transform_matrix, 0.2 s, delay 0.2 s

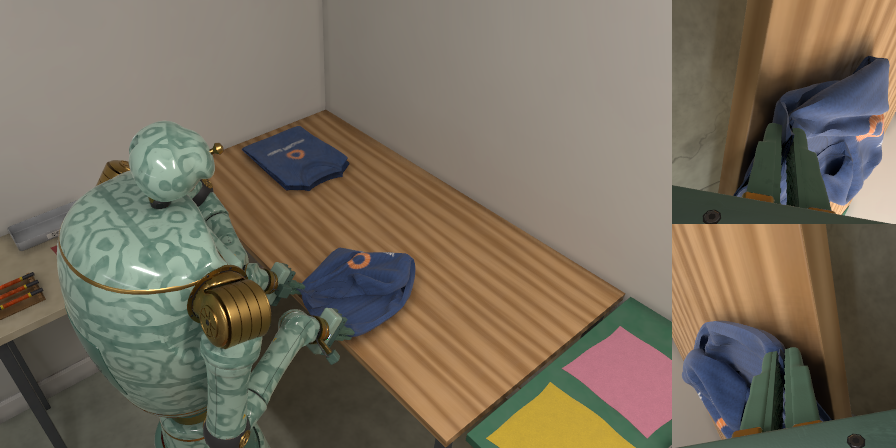R 403 -116 39, 75 0 -67, -67 0 -75, 4. L 401 101 39, 75 -1 -66, 66 1 75, 6. Base. Camera -234 -895 1245, 47 61 -64, 78 -62 -2
right matrix: -0.004 -0.665 0.747 0.403 -1.000 0.003 -0.003 -0.116 -0.001 -0.747 -0.665 0.039; gripper: 0.004
left matrix: 0.003 0.662 0.749 0.401 1.000 0.005 -0.008 0.101 -0.009 0.749 -0.662 0.039; gripper: 0.006
base: 0.000 0.000 0.000

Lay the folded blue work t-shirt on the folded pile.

right matrix: -0.004 -0.651 0.759 0.400 -1.000 0.000 -0.005 -0.116 0.003 -0.760 -0.650 0.033; gripper: 0.000
left matrix: -0.004 0.654 0.757 0.397 1.000 0.006 0.000 0.101 -0.005 0.757 -0.654 0.032; gripper: 0.007
